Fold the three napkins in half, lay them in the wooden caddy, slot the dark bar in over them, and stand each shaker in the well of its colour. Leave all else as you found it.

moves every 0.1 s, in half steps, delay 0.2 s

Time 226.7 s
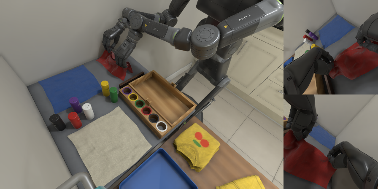C551 R467635438480596479427471438000t518553619i523560626m504554624r487553622l472554609e557613504 L488635411506599509576490565000t518451620i523439626m504444624r488446622l473445609e567575374

hold
hold
hold
hold
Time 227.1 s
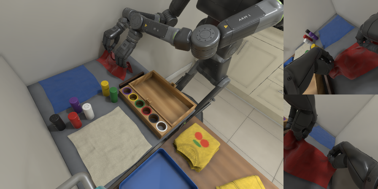C551 R467635438480596478427471438000t518553619i523560626m504554624r487553622l472554609e558613504 L488635411506599509576490565000t518451620i523439626m504444624r488446622l473445609e567575374

hold
hold
hold
hold
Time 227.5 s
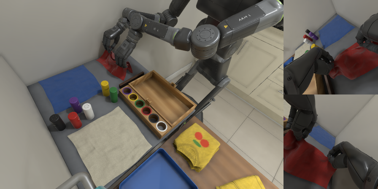C551 R467635438480596478427471438000t518553619i523560626m504554624r487553622l472554609e558613504 L488635411506599509576490565000t518451620i523439626m504444624r488446622l473445609e567575374

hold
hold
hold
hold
